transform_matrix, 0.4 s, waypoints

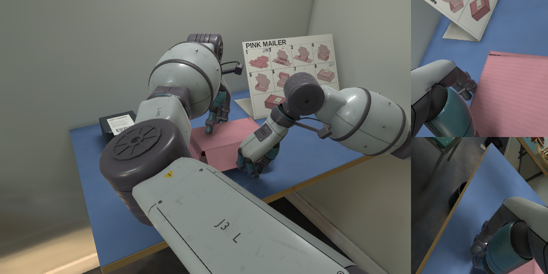R 723 -59 36, 22 -20 -95, 15 97 -17, 0, tips 20 51 152, 31 64 155, 6 63 154. L 915 -37 90, -20 24 -95, -61 73 31, 108, tips 21 5 153, 29 -124 154, 6 -121 155. Base. Camera 253 357 541, 74 -40 -54, -47 -88 0
right matrix: -0.964 0.148 0.222 0.723 0.104 0.974 -0.199 -0.059 -0.245 -0.169 -0.955 0.036; gripper: 0.000; thumb: 0.020 0.051 0.152; index: 0.031 0.064 0.155; middle: 0.006 0.063 0.154
left matrix: -0.765 -0.614 -0.197 0.915 -0.645 0.726 0.240 -0.037 -0.004 0.311 -0.951 0.090; gripper: 0.108; thumb: 0.021 0.005 0.153; index: 0.029 -0.124 0.154; middle: 0.006 -0.121 0.155
base: 0.000 0.000 0.000

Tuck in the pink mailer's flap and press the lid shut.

right matrix: -0.958 0.158 0.239 0.747 0.110 0.973 -0.204 -0.062 -0.265 -0.169 -0.949 0.074; thumb: 0.021 0.051 0.151; index: 0.031 0.063 0.154
left matrix: -0.801 -0.526 -0.285 0.920 -0.598 0.701 0.388 -0.037 -0.004 0.481 -0.877 0.100; gripper: 0.104; index: 0.031 -0.118 0.155; middle: 0.006 -0.121 0.154
